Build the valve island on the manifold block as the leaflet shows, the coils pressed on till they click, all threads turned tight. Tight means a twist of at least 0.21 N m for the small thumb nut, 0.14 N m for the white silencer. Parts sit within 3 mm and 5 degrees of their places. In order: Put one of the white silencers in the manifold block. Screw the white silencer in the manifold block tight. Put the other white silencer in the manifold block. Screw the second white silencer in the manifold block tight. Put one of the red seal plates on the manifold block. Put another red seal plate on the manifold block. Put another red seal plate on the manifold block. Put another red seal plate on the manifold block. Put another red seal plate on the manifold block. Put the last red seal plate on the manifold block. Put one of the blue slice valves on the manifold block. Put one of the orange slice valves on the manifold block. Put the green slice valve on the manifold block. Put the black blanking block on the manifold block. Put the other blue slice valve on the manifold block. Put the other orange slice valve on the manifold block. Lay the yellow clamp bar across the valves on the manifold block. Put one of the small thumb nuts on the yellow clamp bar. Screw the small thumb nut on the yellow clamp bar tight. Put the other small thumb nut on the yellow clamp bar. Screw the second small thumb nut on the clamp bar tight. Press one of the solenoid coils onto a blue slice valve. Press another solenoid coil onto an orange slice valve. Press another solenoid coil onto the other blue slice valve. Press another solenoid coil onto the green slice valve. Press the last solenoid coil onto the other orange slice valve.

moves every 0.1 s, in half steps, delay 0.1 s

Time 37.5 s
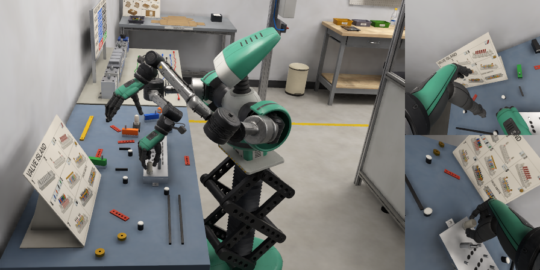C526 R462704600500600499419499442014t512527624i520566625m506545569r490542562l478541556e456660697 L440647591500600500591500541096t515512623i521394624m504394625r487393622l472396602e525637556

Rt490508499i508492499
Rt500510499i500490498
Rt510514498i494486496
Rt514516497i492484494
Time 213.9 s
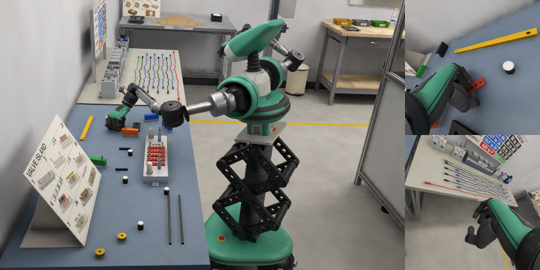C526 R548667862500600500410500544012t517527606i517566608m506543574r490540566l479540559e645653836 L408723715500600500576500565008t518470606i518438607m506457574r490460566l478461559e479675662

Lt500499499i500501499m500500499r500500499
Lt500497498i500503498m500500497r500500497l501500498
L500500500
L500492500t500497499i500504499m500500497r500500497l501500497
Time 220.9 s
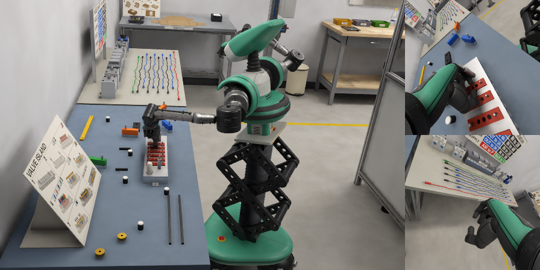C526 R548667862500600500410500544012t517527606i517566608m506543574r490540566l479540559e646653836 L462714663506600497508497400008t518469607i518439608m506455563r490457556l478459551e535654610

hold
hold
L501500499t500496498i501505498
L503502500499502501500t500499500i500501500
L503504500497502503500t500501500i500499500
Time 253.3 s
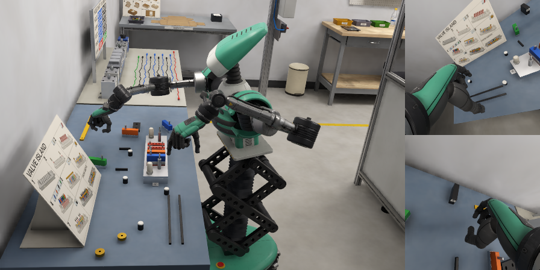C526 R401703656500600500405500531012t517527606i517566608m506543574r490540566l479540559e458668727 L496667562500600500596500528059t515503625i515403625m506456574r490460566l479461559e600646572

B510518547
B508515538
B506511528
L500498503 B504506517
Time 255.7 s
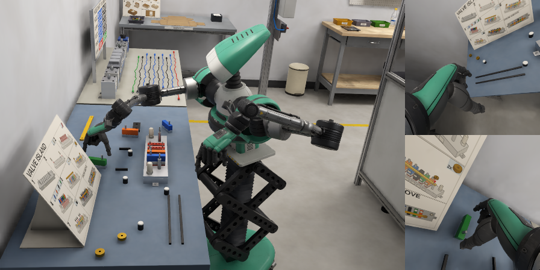C526 R406705622500600500401500515062t515494624i515599625m506543574r490540566l479540559e450670701 L517667542500600500590500544059t515503625i515403625m506456574r490460566l479461559e617646570

R500530500
R500524500
R500520500
R499514501
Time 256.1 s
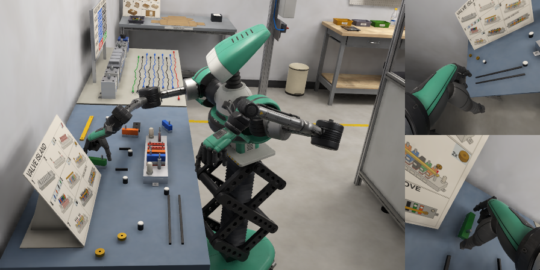C526 R406711622500600500401500515062t515494624i515599625m506543574r490540566l479540559e451673701 L517667542500600500590500544059t515503625i515403625m506456574r490460566l479461559e617646570

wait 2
R501500501
hold
R500500500
hold
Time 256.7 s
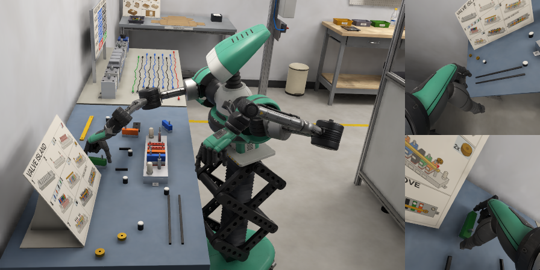C526 R406713622500600500401500515062t515494624i515599625m506543574r490540566l479540559e451674702 L517667542500600500590500544059t515503625i515403625m506456574r490460566l479461559e617646570

Rt500503500i500497500
Rt500505500i500495500
Rt500505500
Rt500505500i500496500
Rt500505500i500496500
Rt500504498i500496499
Rt500505496i500496497
Rt500505499i500497500
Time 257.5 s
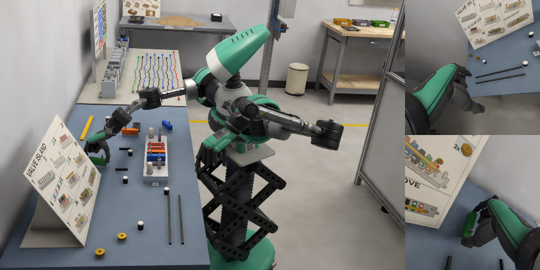C526 R406713622500600500401500515050t515502624i515591625m506543574r490540566l479540559e451674701 L517667542500600500590500544059t515503625i515403625m506456574r490460566l479461559e617646570

Rt500509502i500491502m500500498r500500498l500500498
Rt500515503i501483502m500500497r500500497
R501496501t500517502i501481501m500500497l501500497
R501482501t501519500i501481500m500500497r500500497
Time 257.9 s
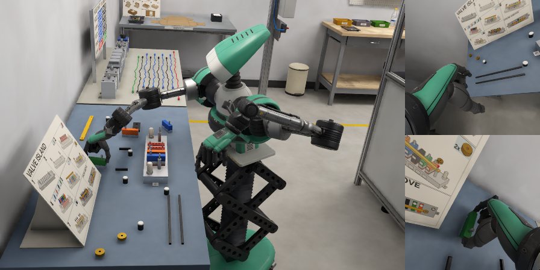C526 R406713622500600500401500515048t515504624i515590625m506543572r491540564l479540558e451674701 L517667542500600500590500544059t515503625i515403625m506456574r490460566l479461559e617646570

R500468500t501520499m500500497r500500497l501501498
R500462500m500500497l500500498
R501466499t501519499m500500497r499500497l500500498
R503480500
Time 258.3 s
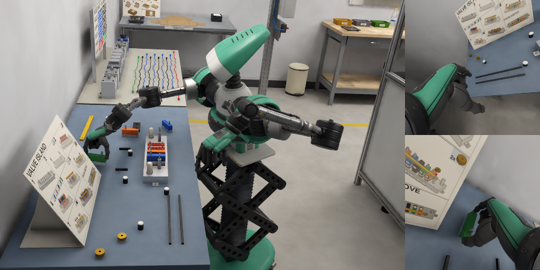C526 R406708622500600500401500515047t515504625i515589626m506543568r491540561l479540555e451672701 L517667542500600500590500544059t515503625i515403625m506456574r490460566l479461559e617646570

R500492500m500500497r500501497l500501498
hold
hold
R507496504500488500500m500501498r499501499l500501498e495496517
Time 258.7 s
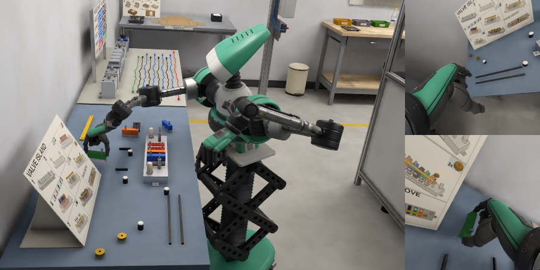C526 R406706622500600500401500515048t515504625i515589626m506543565r490541558l479541553e450671701 L517667542500600500590500544059t515503625i515403625m506456574r490460566l479461559e617646570

R516496509500476500500e489498536
R525494514500460500500
R532492518499448499500m500501499r500501499
R535488521499440499500
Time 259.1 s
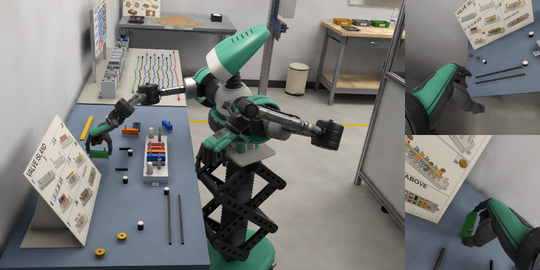C526 R409705623500600500400500498048t515504625i515589626m506544563r490541557l478542551e449671707 L517667542500600500590500544059t515503625i515403625m506456574r490460566l479461559e617647570

R539490522500436500500
R539492522500436500500e498502571
R539490522499436499500
R539490522500434497500
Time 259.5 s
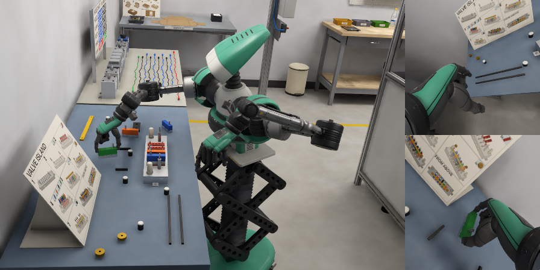C526 R417703627499600500411499455048t515504625i515589626m506545562r490542556l478542551e447672723 L517667542500600500590500544059t515503625i515403625m506456574r490460566l479461559e617647570

R539492522501434499500
R538490521500434500500
R538490521499434499500
R539490522500436497500
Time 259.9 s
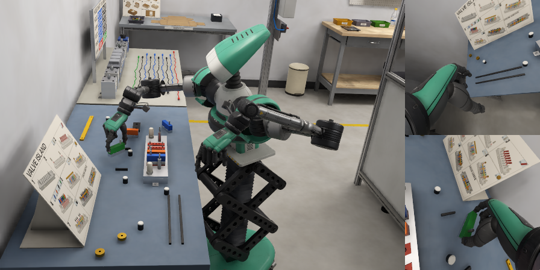C526 R425701632499600500442500419048t515504625i515589626m506545562r490542556l478542551e449673734 L517667542500600500590500544059t515503625i515403625m506456574r490460566l479461559e617646570

R538490521500436497500e506498527
R538490521500434497500
R538488521499434499500
R538490521500436497500
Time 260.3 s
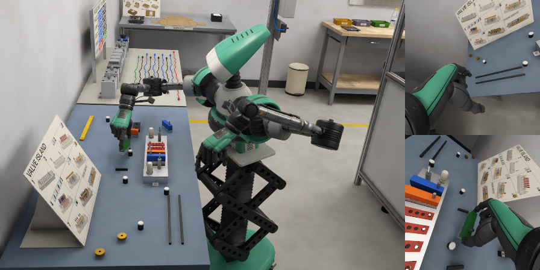C526 R433699636500600500485500401048t515504625i515589626m506545562r490542556l478542551e450673740 L517666542500600500590500544059t515503625i515403625m506456574r490460566l479461559e617646570

R538490521500436497500
R538490521501434499500
R538490521501434499500
R539490522501434499500
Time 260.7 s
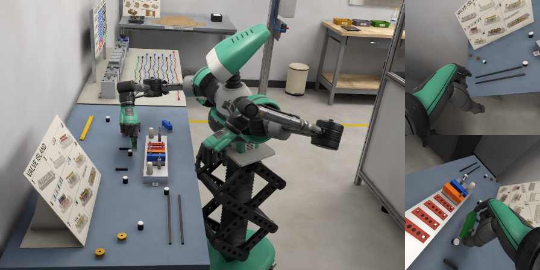C526 R441697641500600500532500405048t515504625i515589626m506545562r490542556l478542551e450675739 L517667542500600500590500544059t515503625i515403625m506456574r490460566l479461559e617646570

R539492522501434499500e495498476
R538492521501434499500e493496472
R539492519501434499500e494496468
R538494521501434499500
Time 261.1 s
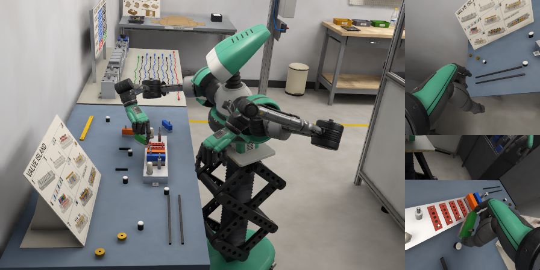C526 R449696645500600500572500430048t515504625i515589626m506545562r490542556l478542551e449675735 L517667542500600500590500544059t515503625i515403625m506456574r490460566l479461559e617646570

R538494521501434499500
R538498521504436498500
R536500520503438500500e493478472
R533500517501444499500e492460485
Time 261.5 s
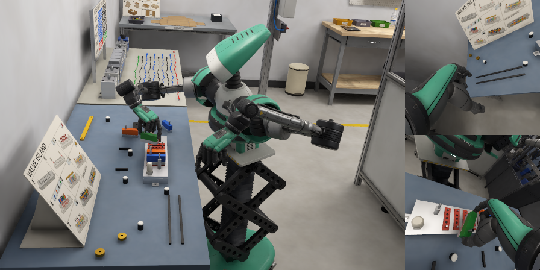C526 R457695649500600501596500471048t515504625i515589626m506545562r490542556l478542551e448675728 L517667542500600500590500544059t515503625i515403625m506456574r490460566l479461559e617646570

R526502516501454499500e492458490
R519510512501470499500e497476494
R512516508503482500500e498490496
R506512503e500496497
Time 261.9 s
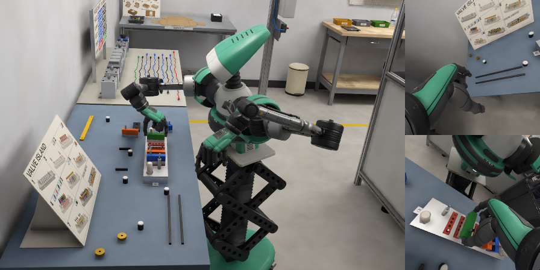C526 R463696652500600501600500504048t515504625i515589626m506545562r490542556l478542551e447668726 L517667542500600500590500544059t515503625i515403625m506456574r490460566l479461559e617647570

R503506500500496500500
R500500500
hold
hold
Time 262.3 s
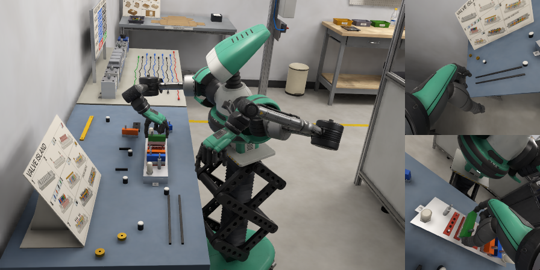C526 R464698653500600502600500509048t515504625i515589626m506545562r490542556l478542551e447668726 L517667542500600500590500544059t515503625i515403625m506456574r490460566l479461559e617646570

R500502500501500499500
R499504499501498499500
R497506497501496499500
R497508500
R499510501
